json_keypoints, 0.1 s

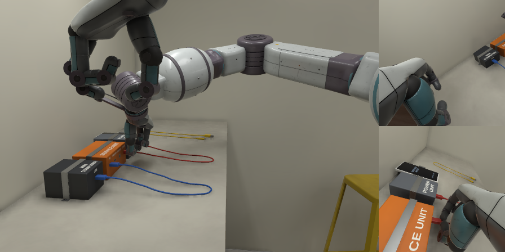R 765 -507 34, 18 -7 -98, -37 -93 0, 0, tips 22 47 133, 28 67 136, 9 56 79. L 724 6 275, 0 0 -100, -97 22 0, 16, tips 24 -32 133, 25 -84 135, 9 -54 93. Base. Camera 642 444 337, -5 -97 -22, -100 5 0
{"right": {"points": [743.5, -497.9, 151.7, 768.5, -497.3, 33.9, 761.0, -515.8, 33.9], "thumb": [21.7, 47.3, 132.7], "index": [28.3, 67.2, 136.2], "middle": [8.6, 55.7, 79.0]}, "left": {"points": [723.4, 6.1, 395.0, 706.0, 9.8, 274.9, 741.5, 1.7, 275.1], "thumb": [24.3, -32.3, 133.2], "index": [25.5, -84.3, 135.4], "middle": [8.9, -54.0, 92.6]}, "base": [0.0, 0.0, 0.000]}

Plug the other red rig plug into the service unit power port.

{"right": {"points": [742.4, -498.0, 151.7, 767.5, -497.2, 33.9, 760.1, -515.8, 33.9], "thumb": [25.0, 53.8, 129.6], "index": [29.1, 58.2, 131.1], "middle": [8.6, 55.9, 79.5]}, "left": {"points": [724.4, 6.2, 394.5, 706.8, 9.9, 274.4, 742.5, 1.8, 274.5], "thumb": [24.5, -31.6, 133.0], "index": [25.0, -84.1, 135.6], "middle": [8.9, -54.0, 92.7]}}
